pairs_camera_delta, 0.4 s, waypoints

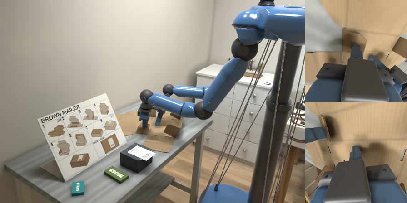R 31 139 1716, -31 95 6, 10 -4 99, 0. L -46 144 1634, -6 78 63, 23 -60 77, 0. Base. Camera 1590, 3 -93 -38

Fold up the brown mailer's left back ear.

R: position x=+0 y=+13 z=+5 rotation rx=+0.3 ry=+0.2 rz=-0.4 | L: position x=-1 y=+16 z=+18 rotation rx=+3.3 ry=+1.2 rz=-2.7 grip=+1 | base forward=+0 left=+0 turn_left=+0.0
